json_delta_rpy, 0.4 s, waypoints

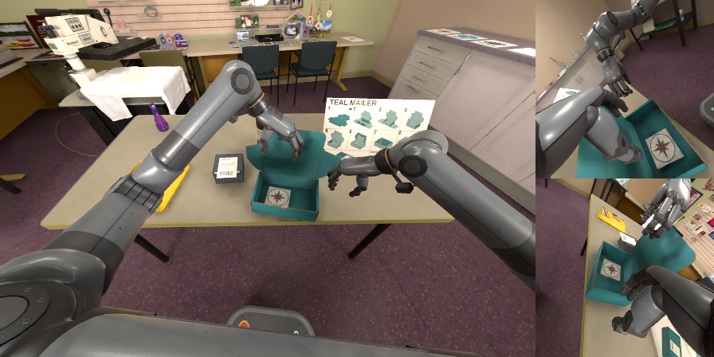R 490 -192 870, 0 0 -100, 46 89 0, 42, tips 17 18 123, 26 76 124, 6 76 125, -15 76 121. L 536 12 960, 1 -2 -100, 8 100 -2, 68, tips 17 -5 124, 27 -89 125, 6 -90 125, -13 -40 66. Base. Head 6 49. Camera 128 7 1309, 66 6 -75, 10 -100 0

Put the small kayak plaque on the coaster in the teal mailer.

{"right": {"position": {"x": -0.3, "y": 0.3, "z": 0.3}, "grip": 0.44, "thumb": {"thumb_x": 0.0, "thumb_y": -0.3, "thumb_z": 0.0}, "index": {"index_x": -0.1, "index_y": 0.3, "index_z": 0.0}, "middle": {"middle_x": 0.0, "middle_y": -0.1, "middle_z": 0.0}, "ring": {"ring_x": -0.1, "ring_y": -0.4, "ring_z": 0.1}}, "left": {"position": {"x": 5.7, "y": 67.3, "z": 49.4}, "rotation": {"roll": -0.5, "pitch": 0.2, "yaw": 13.1}, "grip": 0.64, "thumb": {"thumb_x": -0.1, "thumb_y": -2.0, "thumb_z": -0.6}, "index": {"index_x": -0.2, "index_y": 2.6, "index_z": 0.0}, "middle": {"middle_x": 0.0, "middle_y": 3.1, "middle_z": 0.0}, "ring": {"ring_x": -0.1, "ring_y": 0.0, "ring_z": 0.1}}, "head": {"pan": -0.1, "tilt": 0.0}}
